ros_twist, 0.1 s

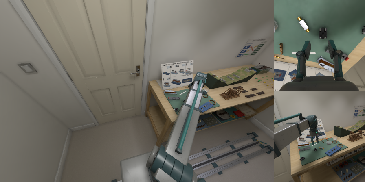R 498 -501 94, 0 -1 -100, -34 94 0, 46. Base. Camera 34 150 756, 69 -18 -70, -25 -97 0

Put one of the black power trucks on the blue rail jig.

twist: {linear: {x: -0.002, y: 0.009, z: -0.001}, angular: {x: 0.03, y: 0.00, z: 0.04}}
gripper: {position: 0.046}
cmd_vel: {linear: {x: 0.000, y: 0.000}, angular: {z: 0.00}}
